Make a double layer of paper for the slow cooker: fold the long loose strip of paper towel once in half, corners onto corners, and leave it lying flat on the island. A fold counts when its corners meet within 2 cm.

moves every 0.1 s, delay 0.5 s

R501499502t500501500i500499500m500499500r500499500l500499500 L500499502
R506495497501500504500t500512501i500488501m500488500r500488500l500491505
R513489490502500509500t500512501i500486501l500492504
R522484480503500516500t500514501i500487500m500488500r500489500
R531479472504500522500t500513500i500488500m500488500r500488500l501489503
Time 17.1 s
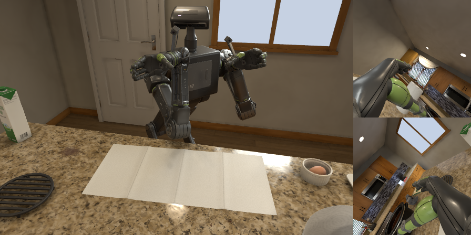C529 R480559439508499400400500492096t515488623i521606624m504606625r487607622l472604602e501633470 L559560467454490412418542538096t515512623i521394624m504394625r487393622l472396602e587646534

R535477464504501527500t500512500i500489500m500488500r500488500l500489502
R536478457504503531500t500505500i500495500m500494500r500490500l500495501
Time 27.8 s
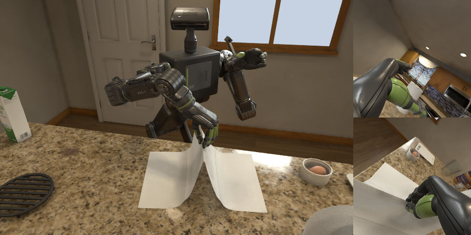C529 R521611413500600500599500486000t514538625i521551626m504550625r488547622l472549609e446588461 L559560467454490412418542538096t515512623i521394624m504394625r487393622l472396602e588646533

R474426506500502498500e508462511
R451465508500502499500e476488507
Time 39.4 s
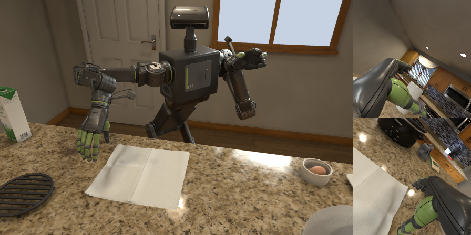C529 R434617420494599484486483402096t515487623i521605624m504607625r488607622l472605602e397588514 L559560467454490412418542538096t515512623i521394624m504394625r487393622l472396602e588646534

hold
hold
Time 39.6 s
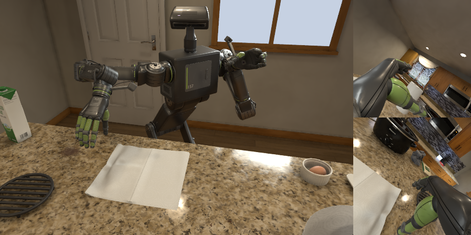C529 R433612423491597477486476404096t515487623i521605624m504607625r488607622l472605602e396587517 L559560467454490412418542538096t515512623i521394624m504394625r487393622l472396602e588646534

hold
hold
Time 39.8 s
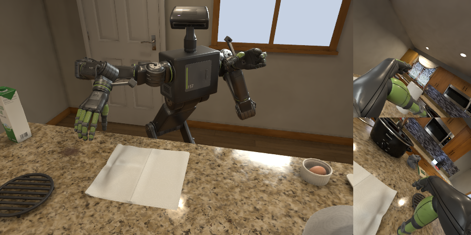C529 R432609425489595470488469406096t515487623i521605624m504607625r488607622l472605602e395586523 L559560467454490412418542538096t515512623i521394624m504394625r487393622l472396602e588646534

hold
hold
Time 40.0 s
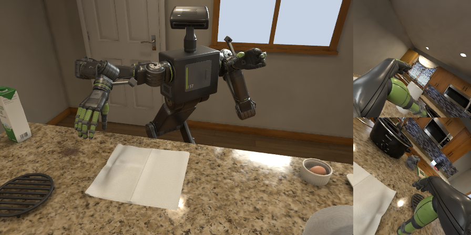C529 R432609425489595470488469406096t515487623i521605624m504607625r488607622l472605602e395586523 L559560467454490412418542538096t515512623i521394624m504394625r487393622l472396602e588646534

hold
hold
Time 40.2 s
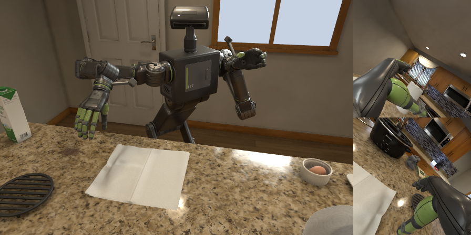C529 R432609425489595471488469406096t515487623i521605624m504607625r488607622l472605602e395586523 L559560467454490412418542538096t515512623i521394624m504394625r487393622l472396602e588646534

hold
hold
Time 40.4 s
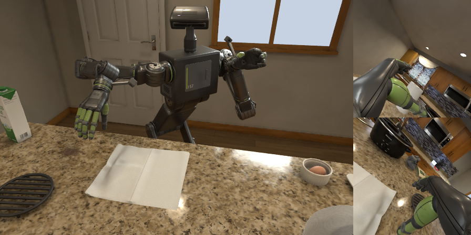C529 R432609425489595471488469406096t515487623i521605624m504607625r488607622l472605602e395586523 L559560467454490412418542538096t515512623i521394624m504394625r487393622l472396602e588646534

hold
hold
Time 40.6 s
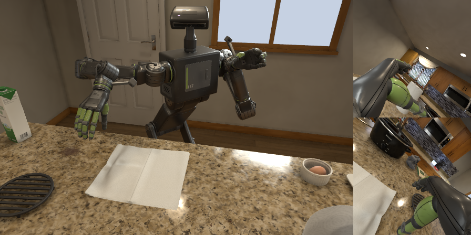C529 R432609425489595471488469406096t515487623i521605624m504607625r488607622l472605602e395586523 L559560467454490412418542538096t515512623i521394624m504394625r487393622l472396602e588646534

hold
hold
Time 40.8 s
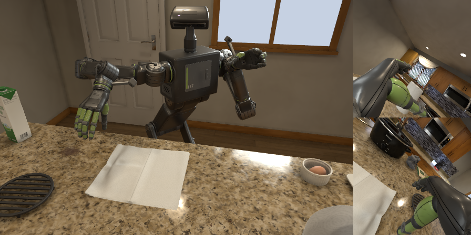C529 R432609425489595471488470406096t515487623i521605624m504607625r488607622l472605602e395586523 L559560467454490412418542538096t515512623i521394624m504394625r487393622l472396602e588646534

hold
hold
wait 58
done
